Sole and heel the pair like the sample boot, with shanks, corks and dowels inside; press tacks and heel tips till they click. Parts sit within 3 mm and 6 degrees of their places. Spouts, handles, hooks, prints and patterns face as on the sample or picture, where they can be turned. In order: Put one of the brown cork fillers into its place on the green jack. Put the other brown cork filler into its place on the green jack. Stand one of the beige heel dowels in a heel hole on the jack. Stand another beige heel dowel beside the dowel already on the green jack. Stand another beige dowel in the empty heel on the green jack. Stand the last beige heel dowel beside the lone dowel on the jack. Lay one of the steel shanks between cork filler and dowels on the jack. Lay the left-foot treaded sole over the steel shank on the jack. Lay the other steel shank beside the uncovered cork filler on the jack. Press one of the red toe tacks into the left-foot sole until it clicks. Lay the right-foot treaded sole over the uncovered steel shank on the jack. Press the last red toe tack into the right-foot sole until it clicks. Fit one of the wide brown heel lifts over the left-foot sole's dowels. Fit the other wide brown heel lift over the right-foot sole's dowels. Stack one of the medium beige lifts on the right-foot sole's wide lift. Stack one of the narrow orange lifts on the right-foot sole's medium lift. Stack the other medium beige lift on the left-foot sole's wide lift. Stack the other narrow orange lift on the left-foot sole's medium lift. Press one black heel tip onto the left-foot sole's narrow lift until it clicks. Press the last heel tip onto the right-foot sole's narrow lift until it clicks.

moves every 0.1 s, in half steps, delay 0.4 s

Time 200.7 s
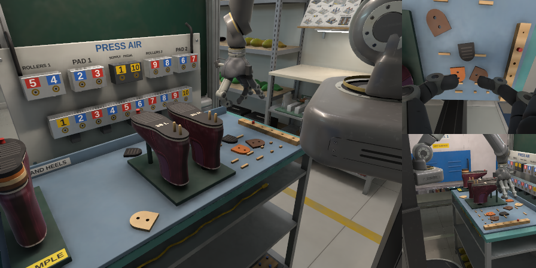C525 R531579484500600503576498565030t500470657i530625657m500524660r470623658e536435414

R556554573t500506497i500495504m500489495r500499500
R548556563502502498500t500501500i500500499m500498500r500503497
R537556548502502498500m500505502r500505496
R523548529t500498502i500505495r500508492
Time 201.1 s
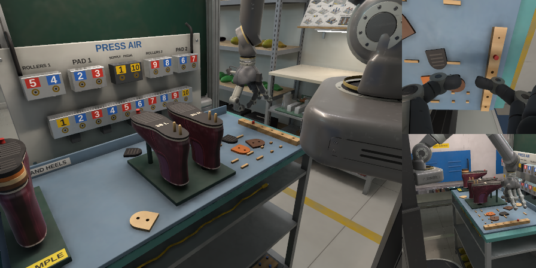C525 R544589502502600502576497565022t500475657i530625657m500521659r470621660e539447430

R508534512i500505496m500505502r500505496
R502518502r500502498
hold
Ri500504496
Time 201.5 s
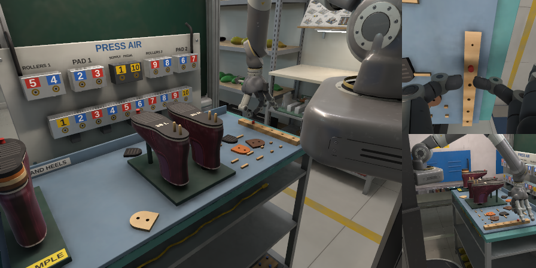C525 R554602514504600502576495565018t500477657i530618663m500518659r470622660e544461442

Ri500503497
Ri500503497
R500506500500500498500i500505496
R500516500
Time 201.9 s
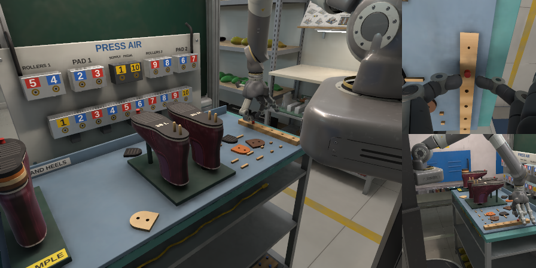C525 R555605515504600503576495565022t500476658i530622659m500521660r470625657e544465445

R500520500502498498500i500502498
R500518500
R500512498
R500508500
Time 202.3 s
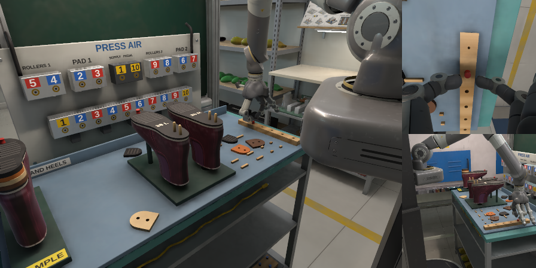C525 R555606515505600504576494565022t500476658i530624658m500521660r470625657e544465445

hold
R500502500
Rt500505500m500495500
hold
